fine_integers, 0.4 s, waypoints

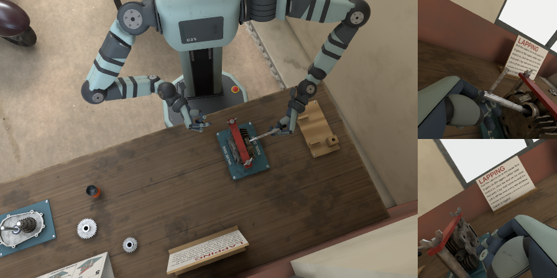R 377 -15 101, 28 94 -17, 96 -29 -1, 0, tips 17 37 67, 15 40 104, 5 37 62, -8 34 55. L 442 205 106, 17 -94 -30, -96 -22 15, 0, tips 12 -52 97, 18 -35 102, 3 -24 94, -9 -37 46. Base. Camera 834 -45 1335, -31 2 -95, 13 99 -2
37729,-1487,10092,-15661,-11526,-13063,0,1741,3715,6730,1474,4009,10422,515,3679,6208,-814,3413,5530,44198,20529,10568,16496,-11697,10671,0,1241,-5217,9668,1812,-3490,10238,349,-2380,9412,-857,-3666,4603,0,0,0

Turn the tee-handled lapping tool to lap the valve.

37810,-1394,10004,-15662,-11526,-13058,0,1775,3698,6751,1479,3942,10413,516,3678,6199,-812,3413,5520,45092,21221,10768,13484,-16970,14363,0,1935,-7172,8141,1409,-2119,9404,278,-2337,9308,-853,-3633,4669,-3,8,0
